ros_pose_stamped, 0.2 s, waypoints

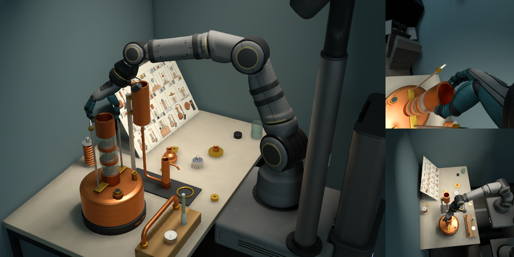R 568 102 1107, 1 -2 -100, 81 58 -1, 56, tips 13 7 105, 18 76 105, 3 76 106. Base. Camera -235 1093 1841, 39 -75 -53, -89 -46 0
pose: {position: {x: 0.5678, y: 0.1025, z: 1.1067}, orientation: {x: 0.458, y: 0.889, z: -0.008, w: 0.009}}
gripper: {position: 0.0563}
thumb: {thumb_x: 0.0130, thumb_y: 0.0073, thumb_z: 0.1045}
index: {index_x: 0.0183, index_y: 0.0761, index_z: 0.1054}
middle: {middle_x: 0.0027, middle_y: 0.0764, middle_z: 0.1057}
base: {forward: 0.0000, left: 0.0000, turn_left: 0.000}

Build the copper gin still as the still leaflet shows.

pose: {position: {x: 0.5584, y: 0.0951, z: 1.1354}, orientation: {x: 0.450, y: 0.893, z: -0.005, w: 0.006}}
gripper: {position: 0.0684}
thumb: {thumb_x: 0.0130, thumb_y: -0.0012, thumb_z: 0.1045}
index: {index_x: 0.0183, index_y: 0.0830, index_z: 0.1054}
middle: {middle_x: 0.0027, middle_y: 0.0820, middle_z: 0.1057}
